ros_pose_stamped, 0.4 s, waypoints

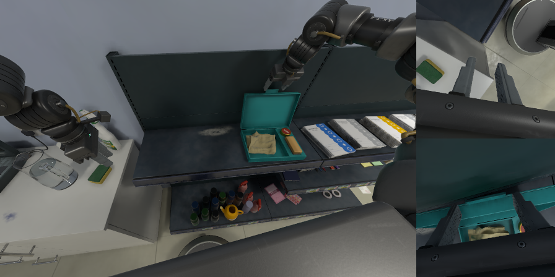R 659 -458 245, 43 -7 -90, -17 -99 0, 76. L 449 254 187, 3 -14 -99, -97 -24 0, 30. Base. Head -13 49. Camera 127 -17 577, 64 -14 -75, -22 -98 0
right_pose: {position: {x: 0.6585, y: -0.4577, z: 0.2447}, orientation: {x: 0.971, y: -0.081, z: 0.223, w: 0.019}}
right_gripper: {position: 0.0758}
left_pose: {position: {x: 0.4488, y: 0.2539, z: 0.1867}, orientation: {x: 0.784, y: -0.617, z: 0.055, w: 0.045}}
left_gripper: {position: 0.0301}
base: {forward: 0.0000, left: 0.0000, turn_left: 0.000}
head: {pan: -0.218, tilt: 0.849}

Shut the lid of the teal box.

right_pose: {position: {x: 0.6705, y: -0.4604, z: 0.2254}, orientation: {x: 0.971, y: -0.081, z: 0.225, w: 0.020}}
left_pose: {position: {x: 0.4483, y: 0.2543, z: 0.1868}, orientation: {x: 0.784, y: -0.617, z: 0.055, w: 0.045}}
